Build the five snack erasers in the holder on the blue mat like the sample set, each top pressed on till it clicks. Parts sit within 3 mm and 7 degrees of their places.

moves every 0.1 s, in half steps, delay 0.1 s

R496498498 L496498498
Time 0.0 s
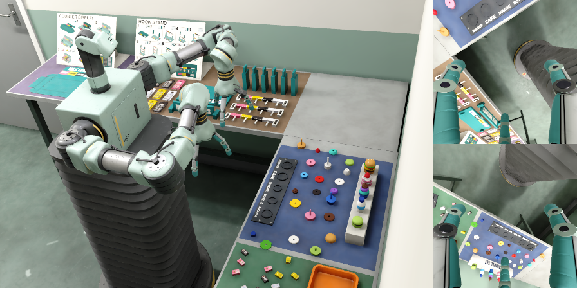C538 R462744541500600500535500594142t500418647i571541647m429541647e440700476 L484746607500600500465500406142t500582647i571459647m429459647e481703675

B503501500
B509505499
B518510499
B528516498
L508502502 B537520498
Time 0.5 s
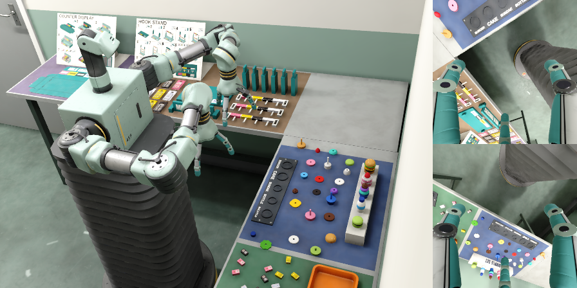C538 R465743541500600500536500593142t500418647i571541647m429541647e444700476 L488745607500600500464500407142t500582647i571459647m429459647e485703675

B544524498
B549526498
L496496502 B552528497
R494496502 B554529496
B553529497
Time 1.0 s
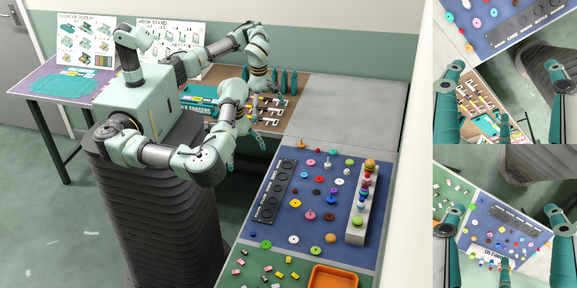C538 R493744544499600500536500593142t500418647i571541647m429541647e468700479 L517746610500600500464500407142t500582647i571459647m429459647e510703677

B551528497
B547525497
B541522497
B534518498
B525514499
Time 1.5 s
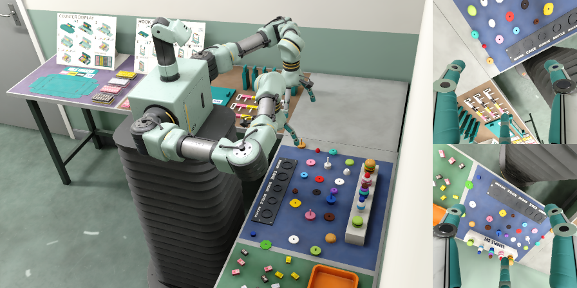C538 R521744547499600500537500593142t500418647i571541647m429541647e495700482 L545746612499600500463500407142t500582647i571459647m429459647e540703680

B516509500
hold
hold
hold
hold
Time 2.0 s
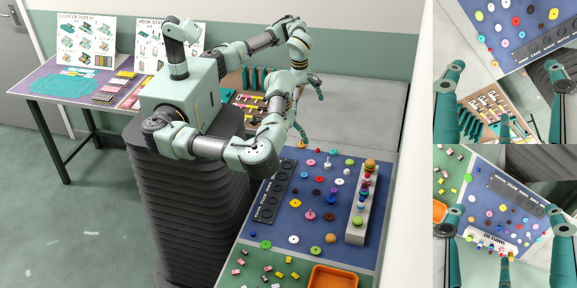C538 R526744547500600500537500593142t500418647i571541647m429541647e503700483 L550746613500600500462500407142t500582647i571459647m429459647e548703680

hold
hold
hold
hold
hold
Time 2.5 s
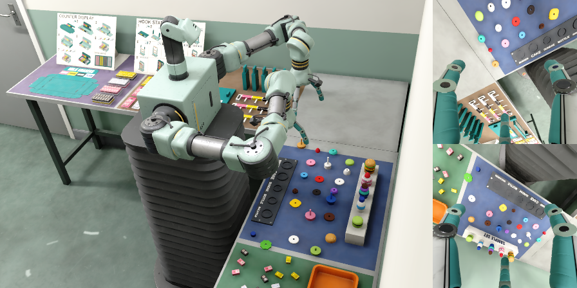C538 R526744547499600500538500593142t500418647i571541647m429541647e504700483 L551746613500600500463500407142t500582647i571459647m429459647e548703681

hold
hold
hold
hold
hold
